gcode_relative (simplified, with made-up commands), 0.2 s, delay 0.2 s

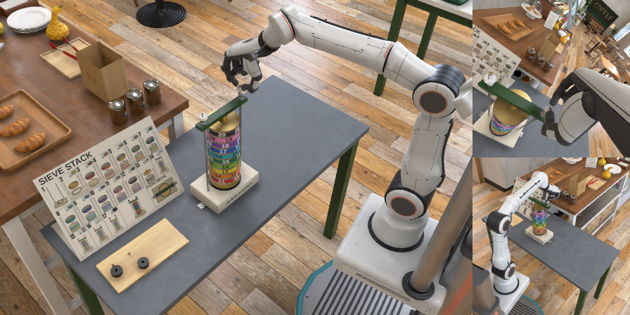R 629 6 400, 0 4 -100, 98 -19 -1, 6, tips 25 48 155, 26 85 156, 9 64 89, -14 61 79, -31 60 72. Base. Camera 7 1006 1303, 38 -59 -72, -84 -54 0

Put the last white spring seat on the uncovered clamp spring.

G91 G1 X0.0 Y0.0 Z-7.8 A0.0 B0.0 C0.0 S0.0
